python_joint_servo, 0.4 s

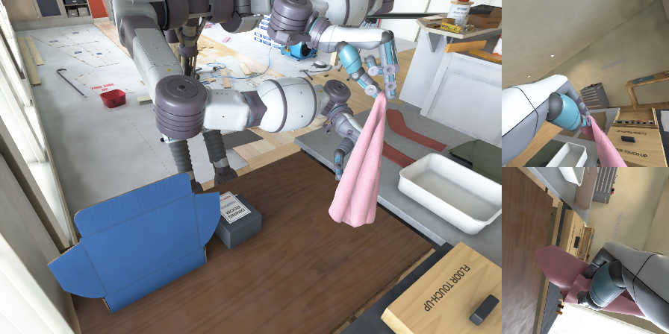R joints 93 12 -93 94 6 -101 25, 787 46 246, 45 -79 -41, 87 50 -1, 18, tips 21 32 153, 22 85 155, 9 54 92. L joints 117 26 -94 107 25 -106 109, 811 31 491, 60 16 -78, -64 -50 -59, 0, tips 21 -50 154, 25 -68 156, 9 -56 78. Torso joints 509. Base. Camera 1116 -518 736, -63 47 -61, 58 82 3
right.servo_j([1.630, 0.206, -1.631, 1.637, 0.098, -1.767, 0.431])
right.gripper.move(0.018)
right.move_thumb(0.021, 0.032, 0.153)
right.move_index(0.022, 0.085, 0.155)
right.move_middle(0.009, 0.054, 0.092)
left.servo_j([2.051, 0.449, -1.633, 1.868, 0.428, -1.850, 1.899])
left.gripper.move(0.000)
left.move_thumb(0.021, -0.050, 0.154)
left.move_index(0.025, -0.068, 0.156)
left.move_middle(0.009, -0.056, 0.078)
torso.move(0.509)
base.move(0.000, 0.000, 0.000)

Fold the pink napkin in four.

right.servo_j([1.629, 0.205, -1.631, 1.637, 0.097, -1.768, 0.432])
right.gripper.move(0.010)
right.move_thumb(0.021, 0.036, 0.153)
right.move_index(0.023, 0.078, 0.155)
left.move_thumb(0.022, -0.062, 0.150)
left.move_index(0.027, -0.055, 0.152)
